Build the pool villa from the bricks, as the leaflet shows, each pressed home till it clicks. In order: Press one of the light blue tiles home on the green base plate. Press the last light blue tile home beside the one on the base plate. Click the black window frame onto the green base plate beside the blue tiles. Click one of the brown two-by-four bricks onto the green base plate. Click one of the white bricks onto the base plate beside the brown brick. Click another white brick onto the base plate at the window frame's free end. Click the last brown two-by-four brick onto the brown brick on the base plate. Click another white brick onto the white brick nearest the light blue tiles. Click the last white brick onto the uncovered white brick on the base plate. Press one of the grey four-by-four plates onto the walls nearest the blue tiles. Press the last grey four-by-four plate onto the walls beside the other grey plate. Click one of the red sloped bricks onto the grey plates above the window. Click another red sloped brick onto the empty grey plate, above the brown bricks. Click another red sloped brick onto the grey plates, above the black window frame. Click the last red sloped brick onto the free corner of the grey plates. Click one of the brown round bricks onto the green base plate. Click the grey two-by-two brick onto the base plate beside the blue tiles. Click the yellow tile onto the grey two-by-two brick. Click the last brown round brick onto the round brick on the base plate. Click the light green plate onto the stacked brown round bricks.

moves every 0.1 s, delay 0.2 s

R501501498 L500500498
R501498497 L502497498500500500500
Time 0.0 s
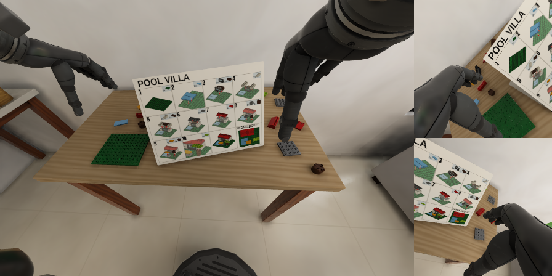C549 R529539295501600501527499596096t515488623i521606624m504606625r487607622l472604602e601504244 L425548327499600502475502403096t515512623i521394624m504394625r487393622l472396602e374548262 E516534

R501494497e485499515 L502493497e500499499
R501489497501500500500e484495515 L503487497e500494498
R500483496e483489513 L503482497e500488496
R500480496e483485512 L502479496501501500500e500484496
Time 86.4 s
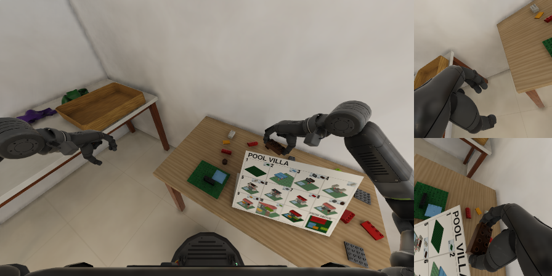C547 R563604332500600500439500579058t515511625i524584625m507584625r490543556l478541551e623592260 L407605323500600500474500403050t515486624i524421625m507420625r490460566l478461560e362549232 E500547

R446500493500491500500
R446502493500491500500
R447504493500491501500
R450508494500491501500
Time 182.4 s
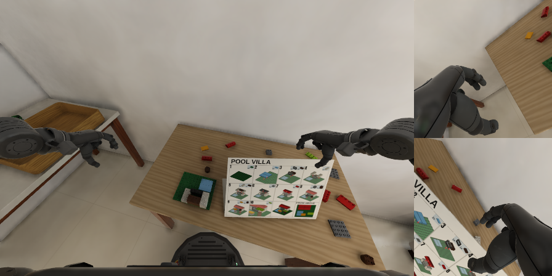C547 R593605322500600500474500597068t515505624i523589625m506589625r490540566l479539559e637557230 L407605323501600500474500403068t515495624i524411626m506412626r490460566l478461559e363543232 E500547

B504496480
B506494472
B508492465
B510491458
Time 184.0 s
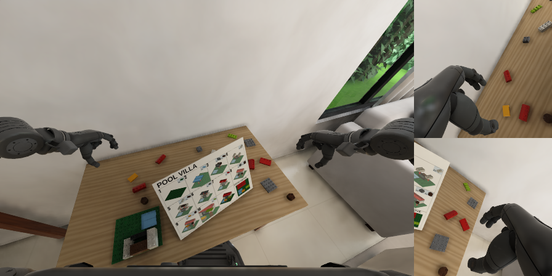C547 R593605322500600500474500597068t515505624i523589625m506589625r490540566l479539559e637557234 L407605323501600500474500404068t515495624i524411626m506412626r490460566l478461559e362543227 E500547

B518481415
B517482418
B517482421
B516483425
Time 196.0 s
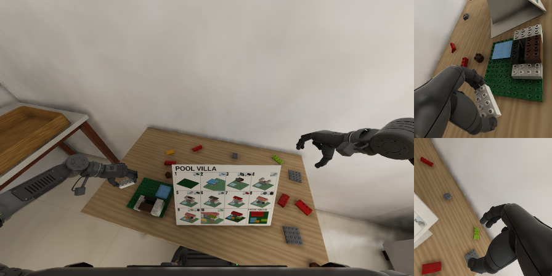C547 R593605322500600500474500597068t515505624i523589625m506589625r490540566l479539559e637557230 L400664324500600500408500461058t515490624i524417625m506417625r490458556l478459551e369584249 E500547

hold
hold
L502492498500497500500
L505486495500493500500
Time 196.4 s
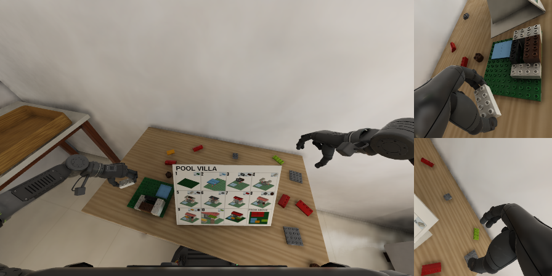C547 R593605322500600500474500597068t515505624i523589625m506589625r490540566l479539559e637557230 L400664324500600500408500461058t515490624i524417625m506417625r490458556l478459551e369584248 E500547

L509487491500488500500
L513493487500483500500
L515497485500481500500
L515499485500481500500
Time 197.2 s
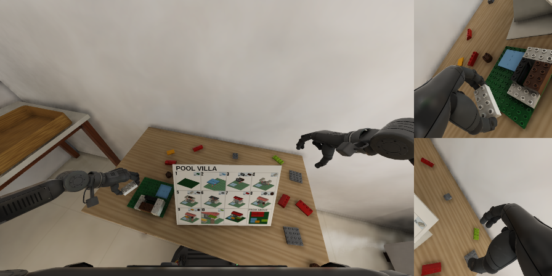C547 R593605322500600500474500597068t515505624i523589625m506589625r490540566l479539559e637557230 L409660315499600500431500427058t515490624i524417625m506417625r490458556l478459551e364571241 E500547

L514502487500483500500e501507489
L514503487500481500500
L513503488500481500500
L511504491500484500500
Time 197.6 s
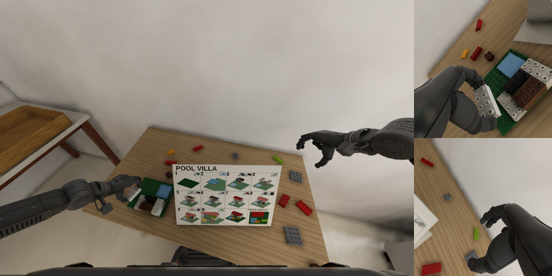C547 R593605322500600500474500597068t515505624i523589625m506589625r490540566l479539559e637557230 L416660309500600500451500413058t515490624i524417625m506417625r490458556l478459551e363570237 E500547

L507507494500488500500
L504509496500492500500
L502507498
Lt502479497i500510499r500499499l500499500
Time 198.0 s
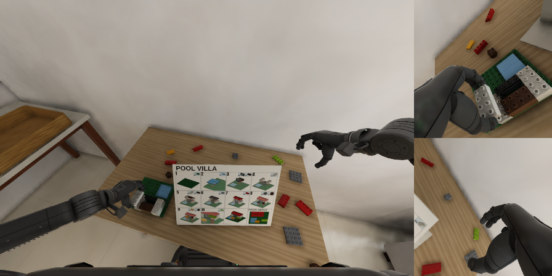C547 R593605322500600500474500597068t515505624i523589625m506589625r490540566l479539559e637557231 L420663305500600500471500404058t515490624i524417625m506417625r490458556l478459551e364576233 E500547

hold
hold
L498504502500499500500
L497509503500498500500
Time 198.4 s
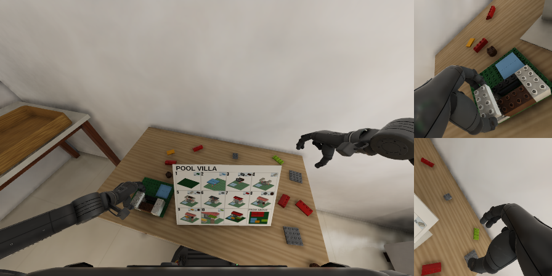C547 R593605322500600500474500597068t515505624i523589625m506589625r490540566l479539559e637557230 L420664305500600500472500404058t516490624i524417625m506417625r490457556l478458551e365578232 E500547

L498513502
L499515501
L500512501
L501509501
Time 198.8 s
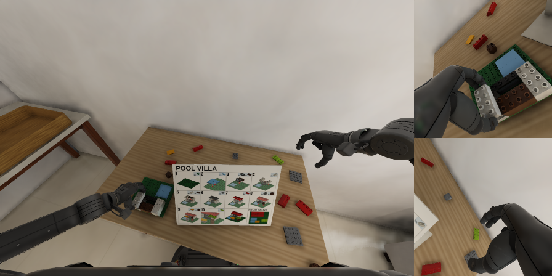C547 R593605322500600500474500597068t515505624i523589625m506589625r490540566l479539559e637557230 L419668305500600500474500403058t516490624i524417625m506417625r490457556l478458551e366582231 E500547

L501505501
L501504500
hold
hold
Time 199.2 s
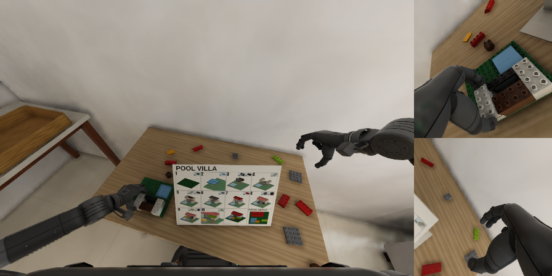C547 R593605322500600500474500597068t515505624i523589625m506589625r490540566l479539559e637557230 L419672305500600500474500403058t516490624i524417625m507417625r490457556l478458551e368585230 E500547

Lt501484499i499507500m499508499
Lt500495500i500502500m500503500
L500500500t500501500i500499500m500499500
Lt500501500i500499500
Lt500502500i500498500m500498500
L500500501t500502500i500498500m500498500
Lt500504500i500496500m500496500
Li500497500m500497500r500500501
Lt500502500r500501502l500500503
Lr500502506l501502505
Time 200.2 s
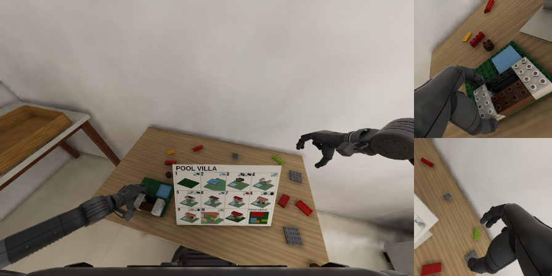C547 R593605322500600500474500597068t515505624i523589625m506589625r490540566l479539559e637557230 L420672305500600500474500403066t515494624i524413625m506413625r490457556l478458551e368586230 E500547

Lt500499500r500501504l501503504
L500498501i500501500r500501506l501502504
L500496501r500501505l500500503
L500491501
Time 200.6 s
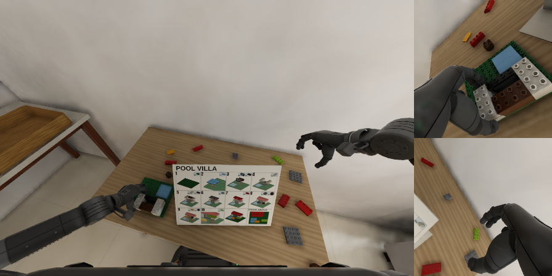C547 R593605322500600500474500597068t515505624i523589625m506589625r490540566l479539559e637557230 L420672305500600500474500403069t515496624i524411625m506411625r490459560l478460555e368586230 E500547

L499487500r500500502l500500502
L499488500r500500501
L500490499
L498491492497500501500l501500501
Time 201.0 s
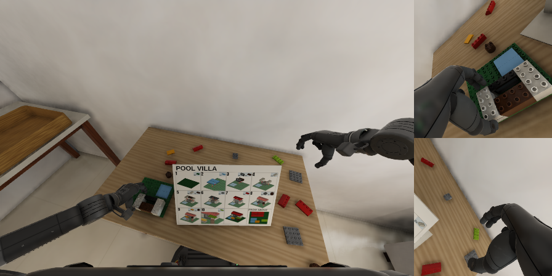C547 R593605322500600500474500597068t515505624i523589625m506589625r490540566l479539559e637557230 L420669305500600500474500403068t515495624i524412625m506411625r490460565l478460558e367583231 E500547

L495492484493500502500
L494493480491499503500
L494494481491499502500
L496500488494500501500
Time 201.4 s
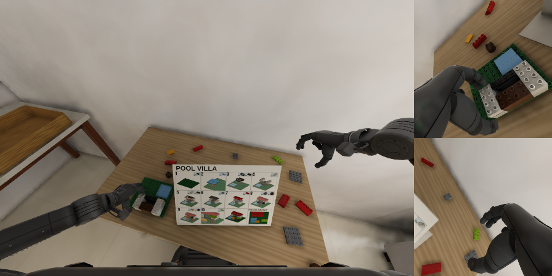C547 R593605322500600500474500597068t515505624i523589625m506589625r490540566l479539559e637557230 L419665302499600495474495404068t515495624i524412625m506411625r490460566l479461560e365577232 E500547

L499508495
L500511500
L499510501499500501500
L499510500m500499500
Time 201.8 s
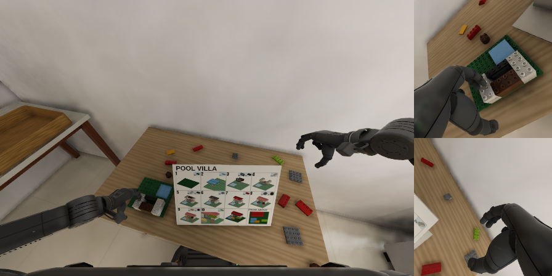C547 R593605322500600500474500597068t515505624i523589625m506589625r490540566l479539559e637557230 L417665296497599487475487404068t515495624i524412625m506411625r490460566l479461560e364573233 E500547

L499512499i500497500
L498514498497500500500m500497501
L497515497i500495500
L497515497i500494500m501495502
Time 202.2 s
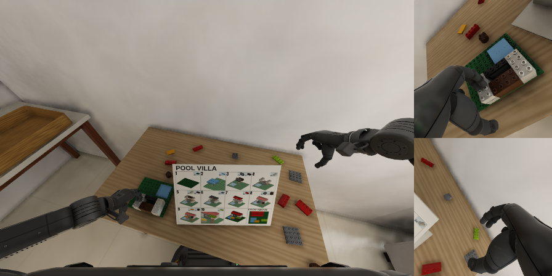C547 R593605322500600500474500597068t515505624i523589625m506589625r490540566l479539559e637557231 L417667297496599488475488404065t515495624i524415625m506414624r490460566l479461560e364576232 E500547

L497516496i500491501m501493503
Li500490501m501491503
L497514496i500488500m501489503
L497509496i501487500m502488503
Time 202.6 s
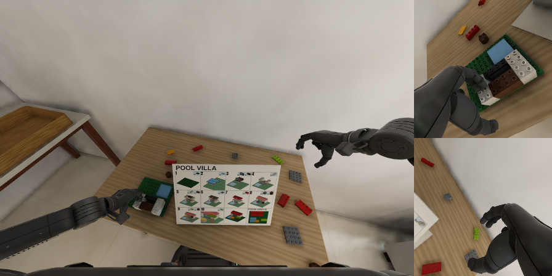C547 R593605323500600500474500597068t515505624i523589625m506589625r490540566l479539559e637557232 L417668298497599490474490404062t515495624i523418625m505417624r490460566l479461560e364577232 E500547

L497502497496499501500i501486500m502487503
L496492498500499500500i501486499m502487502
L497483498504499499500m502491501
L499476499507500498500i500498499m500500499
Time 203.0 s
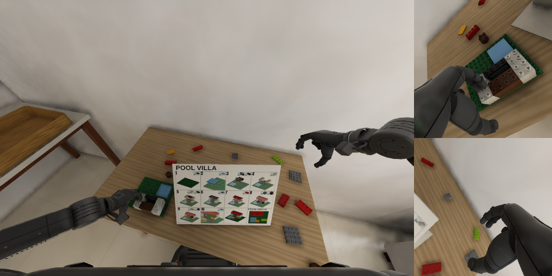C547 R593605323500600500474500597068t515505624i523589625m506589625r490540566l479539559e637557232 L417667297497599489474489404068t515495624i524412626m506412626r490460566l479461560e364575232 E500547

L500475498508500498500i500506500m499506499
L501483499505501498500i500508501m499507499
L502494500502501499500m499505499
hold
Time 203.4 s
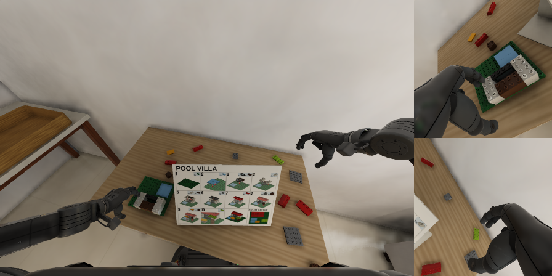C547 R593605322500600500474500597068t515505624i523589625m506589625r490540566l479539559e637557230 L417659296499600499475499403074t515495624i524405625m507406626r490460566l479461560e362561235 E500547

hold
Lm500501500
hold
hold
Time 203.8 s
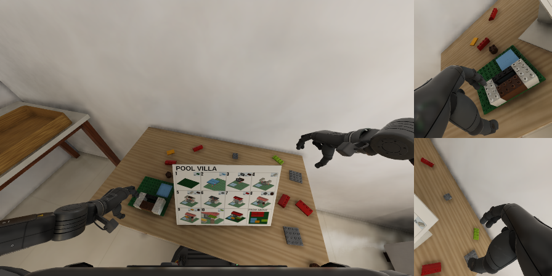C547 R593605322500600500474500597068t515505624i523589625m506589625r490540566l479539559e637557230 L417657296500600501474501403068t515495624i524411626m506411625r490460566l479461560e362558237 E500547

L499500501
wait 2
L500500500
hold
Rm500499500
Rt500496501i498505501m499488498
Rt500490500i495511500m498469483
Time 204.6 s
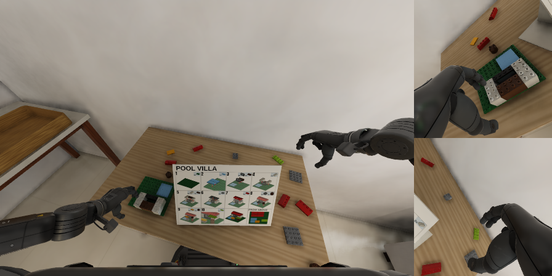C547 R593605322500600500474500597068t515505624i523589625m506589625r490540566l479539559e637557230 L417658296500600501474501403068t515495624i524411626m506412625r490460566l479461560e362558237 E500547

Rt500485499i493515499m499458461
Rt501487498i494511498m501470455
Rm501486468
Rt500497499
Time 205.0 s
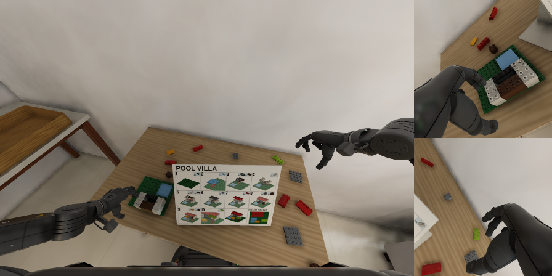C547 R593605322500600500474500597067t515496624i519600625m505557607r490540566l479539559e637557230 L417658296500600501474501403068t515495624i524411626m506412625r490460566l479461560e362558237 E500547

Rm500499495
Ri500503499
hold
hold
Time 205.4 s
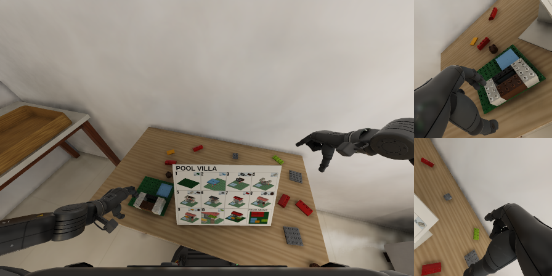C547 R593605322500600500474500597070t515488623i515603625m506543575r490540566l479539559e637557230 L417658296500600501474501403068t515495624i524411626m506412625r490460566l479461560e362558237 E500547

hold
hold
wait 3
R505509504500503500500t500510501i499496501 L505491502
R511520507500506500500t500515502i499490502 L512483505
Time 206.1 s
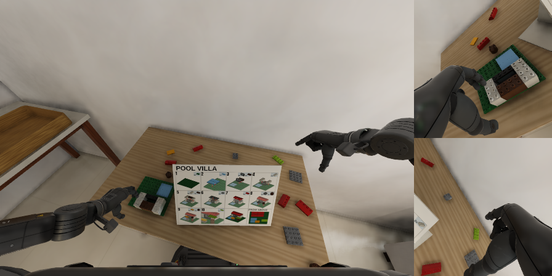C547 R593605322500600500474500597071t515488623i515606624m506543574r490540566l479539559e637557230 L417658296500600501474501403068t515495624i524411626m506412625r490460566l479461560e362558237 E500547

R516530510500508500500t501516497i500489501 L524482510
R518534511500510500500t500514491i500487498 L536487513e507561475
R520537512500511500500t500511486i500489492 L545490515e517582481
R521540513500512500500t499502495i500489488 L551492517e527585499
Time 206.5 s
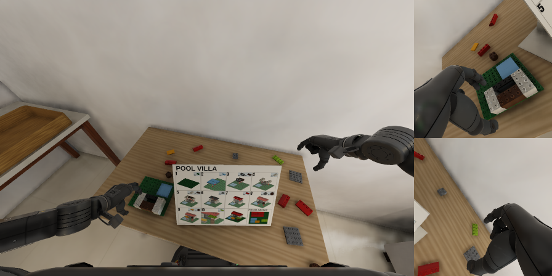C547 R598614325500600500483500599050t515504623i515595625m506543574r490540566l479539559e637557231 L424652298500600501475501403068t515495624i524411626m506412625r490460566l479461560e362561235 E500547

R522543514500512500500t500502495i500496493 L549495516499501500500e532575511
R523544515500512500500i500498495 L542497515
R523543515500513499500t500505496i500499502r500500499 L528502511
R523543514500513499500t500501499i500498497r499500500 L516507506
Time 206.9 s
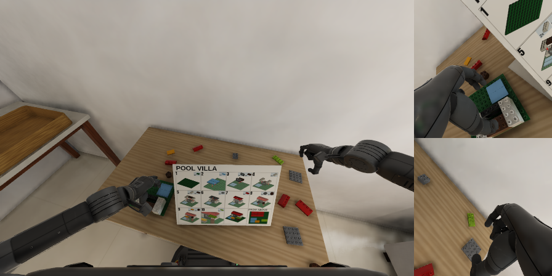C547 R607632330500600500500500600037t515511613i515583615m506543574r490540566l479539559e637557238 L444649304500600500474500403068t515495624i524411626m506412625r490460566l479461560e372594233 E500547

R522543513501513500500t500503499i500498500r500500499 L504501503
R522541513501513500500t500504500i501495499m501500497r500500498l500501498 L496487502
R521541512500512500500t500507499i501494500r500500497l501500497 L485473506
R519540512500511499500t500497500i500501497m500500501r500500501l500500501 L473465512
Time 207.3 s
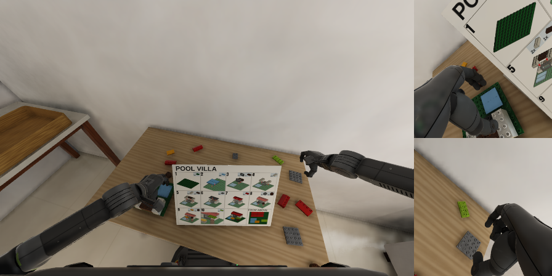C547 R616650336500600500519500598032t515515611i515580614m506543574r490540565l479539559e635559248 L449650306500600500474500403068t515495624i524411626m506412625r490460566l479461560e379606237 E500547

R515537510500509499500l500500502e490516527 L464461515
R509531507501506500500l500500502 L461461516
R505523504501503500500i500502500 L460462516
R502517500 L459461516
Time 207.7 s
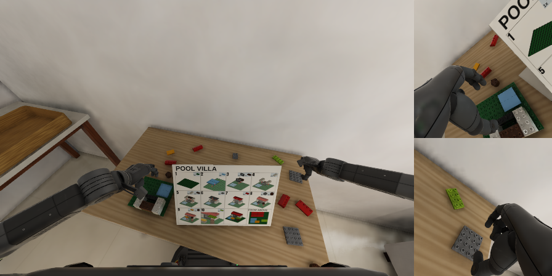C547 R624667340500600499532501595033t515514610i515580611m506543574r490540566l478539559e632565260 L438635311500600500474500403068t515495624i524411626m506412625r490460566l479461560e371592239 E500547

R500509500 L461461516
L461461516e495408498
L464464515e503416497
L467469513e507439493
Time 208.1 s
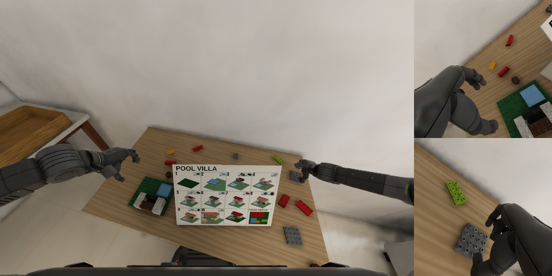C547 R625673340500600500534500594035t515513610i515581612m506543574r490540566l479539559e630569264 L422619318500600500474500404068t515495624i524411626m506412625r490460566l479461560e362562238 E500547

L474475510e507461493
L480481508e505478495
L488489505e503489498
hold
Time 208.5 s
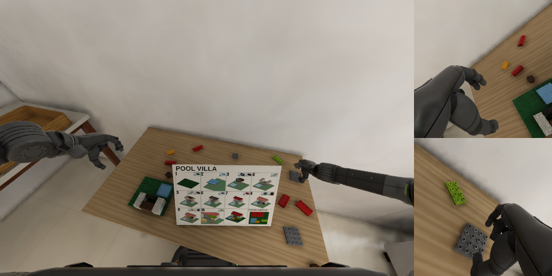C547 R625673340500600500534500594035t515513610i515581612m506543574r490540566l479539559e630569264 L410607323500600500474500403068t515495624i524411626m506412625r490460566l479461560e364535236 E500547

L499499500
hold
hold
hold
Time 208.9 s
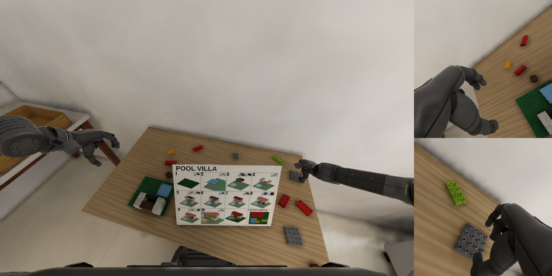C547 R625673340500600500534500594035t515513610i515581612m506543574r490540566l479539559e630569264 L408605324500600500474500403068t515495624i524411626m506412625r490460566l479461560e365532235 E500547

R500510501500501500500
R500520502
R500521501
R500516501
R500511500
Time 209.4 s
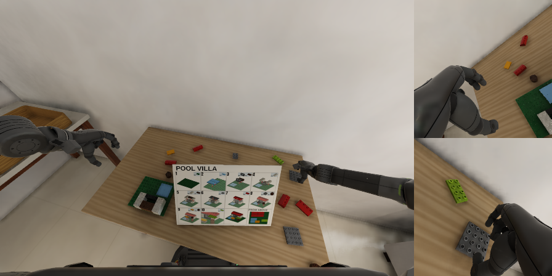C547 R625677341500600500535500594035t515513610i515581612m506543574r490540566l479539559e629572265 L408605324500600500474500403068t515495624i524411626m506412625r490460566l479461560e365532236 E500547

R500508500
R500506500
hold
hold
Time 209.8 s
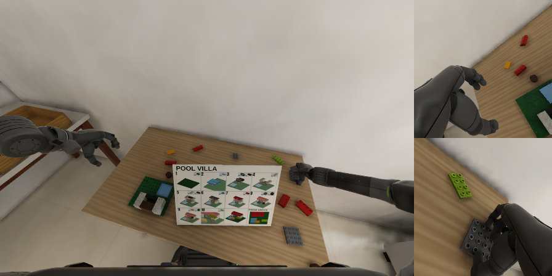C547 R625682341500600500535500594035t515513609i515581612m506543574r490540566l479539559e627575267 L408605324500600500474500403068t515495624i524411626m506412625r490460566l479461560e365532236 E500547

Rt502503498
Rt502506497
hold
Rt500502500i500496500
Rt500504500i501492499m500500498r500500498l500500499
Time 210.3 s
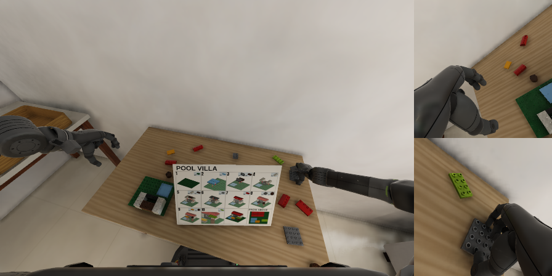C547 R625682341500600500535500594033t516515608i515582611m506543574r490540566l479539559e627576267 L408605324500600500474500403068t515495624i524411626m506412625r490460566l479461560e365532236 E500547

R501504499t499505500m500500497r500500497l501500497
Rt500506499i501491498m500500497
Rt500507499i501490498m500500497r500500497l501500497
hold
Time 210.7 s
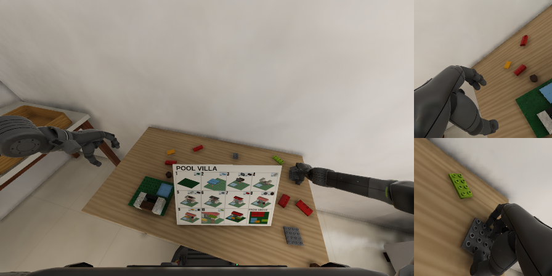C547 R625682341500600501535499594033t516515607i515582611m506543573r490540564l479539558e627576267 L408605324500600500474500403068t515495624i524411626m506412625r490460566l479461560e365532236 E500547

Rt500508499i502489498m500500497r500500497l500501498
hold
Rt500510499i502487498m500500497r500501498l500501498
hold
Rt500511498i502486497m500500497r500501498l500501498
R500501499
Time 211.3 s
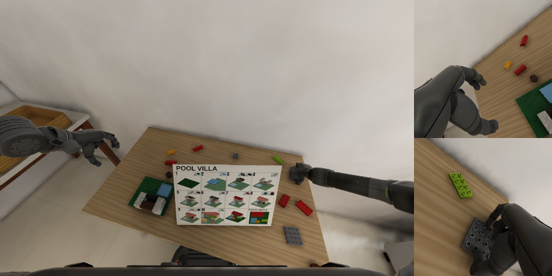C547 R625682341500600501535500594033t517515607i515582611m506543567r490541560l479540554e627576267 L408605324500600500474500403068t515495624i524411626m506412625r490460566l479461560e365532236 E500547

R500497499t500512498i502485497m500501498r500501498l500501498
R500490499
R500485500
R500482500m500501498r499501498
